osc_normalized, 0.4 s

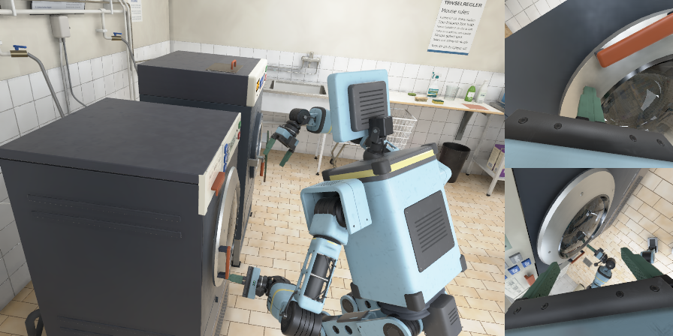R 504 119 1063, -4 61 -79, -6 -80 -60, 110. L 343 452 702, 72 69 9, 40 -50 77, 0. Camera -442 1031 1641, 69 -58 -44, -61 -79 8

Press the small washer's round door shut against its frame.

[0.000, 0.000, 0.000, 0.000, 0.000, 0.000, -0.99, 0.001, 0.000, 0.000, 0.000, 0.000, 0.000, 1.00]
